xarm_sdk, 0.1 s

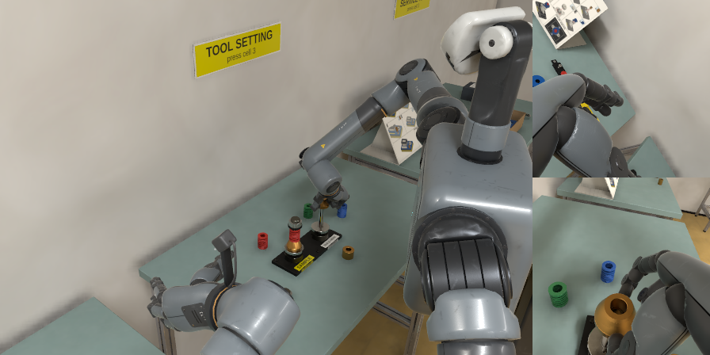R 377 -486 984, 37 -20 -91, -59 -81 -6, 24, tips 17 18 109, 26 73 109, 6 45 64, -14 43 56. L 444 259 1309, 32 -90 -30, -80 -43 42, 96, tips 17 13 122, 29 -106 123, 6 -107 125, -18 -107 121. Base. Camera 166 764 1807, 26 -83 -50, -95 -31 1
right.set_servo_cartesian([377.2, -486.1, 983.9, -176.2, -24.4, -37.5])
right.set_gripper_position(214)
right.move_thumb(16.6, 18.1, 108.5)
right.move_index(26.3, 72.6, 109.1)
right.move_middle(5.6, 45.1, 63.5)
right.move_ring(-13.6, 43.2, 56.4)
left.set_servo_cartesian([443.5, 258.6, 1308.6, 125.4, -58.6, -11.7])
left.set_gripper_position(850)
left.move_thumb(16.8, 12.6, 122.0)
left.move_index(29.1, -106.0, 123.5)
left.move_middle(5.6, -106.9, 124.6)
left.move_ring(-18.0, -107.0, 121.0)
base.move(0.0, 0.0, 0.0)

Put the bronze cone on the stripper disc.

right.set_servo_cartesian([377.0, -486.1, 981.4, -176.3, -24.5, -37.5])
right.set_gripper_position(78)
right.move_thumb(20.6, 36.4, 102.4)
right.move_index(25.3, 55.8, 101.9)
right.move_middle(5.6, 45.1, 63.4)
right.move_ring(-13.5, 43.3, 56.4)
left.set_servo_cartesian([443.2, 258.9, 1308.6, 125.4, -58.6, -11.7])
base.move(0.1, 0.0, 0.0)
